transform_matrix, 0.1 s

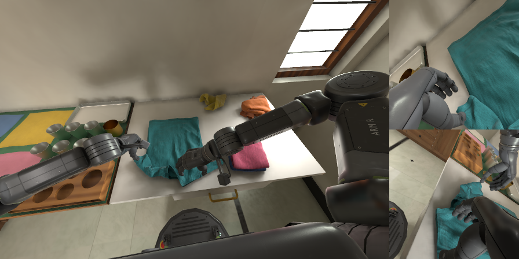R 285 -33 871, -3 0 -100, 18 98 0, 70, tips 15 4 124, 21 89 126, 4 89 125, -13 90 122, -28 91 108. L 406 190 880, -1 -1 -100, -100 0 1, 40, tips 15 -19 125, 21 -74 125, 4 -74 125, -12 -75 122, -28 -77 109. Base. Head -8 48. Camera 88 -10 1380, 63 -9 -77, -14 -99 1
right matrix: -0.984 0.175 -0.030 0.285 0.175 0.985 0.003 -0.033 0.030 -0.002 -1.000 0.871; gripper: 0.070; thumb: 0.015 0.004 0.124; index: 0.021 0.089 0.126; middle: 0.004 0.089 0.125; ring: -0.013 0.090 0.122; little: -0.028 0.091 0.108
left matrix: 0.003 -1.000 -0.009 0.406 -1.000 -0.003 -0.010 0.190 0.010 0.009 -1.000 0.880; gripper: 0.040; thumb: 0.015 -0.019 0.125; index: 0.021 -0.074 0.125; middle: 0.004 -0.074 0.125; ring: -0.012 -0.075 0.122; little: -0.028 -0.077 0.109
base: 0.000 0.000 0.000
head: -0.140 0.837

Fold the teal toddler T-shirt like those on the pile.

right matrix: -0.984 0.175 -0.022 0.286 0.175 0.985 0.001 -0.033 0.022 -0.002 -1.000 0.865; thumb: 0.015 0.005 0.125; index: 0.021 0.089 0.125
left matrix: 0.168 -0.986 -0.016 0.407 -0.986 -0.168 -0.003 0.187 0.000 0.016 -1.000 0.872; thumb: 0.015 -0.020 0.124; index: 0.021 -0.075 0.125; middle: 0.004 -0.074 0.124; little: -0.028 -0.077 0.110
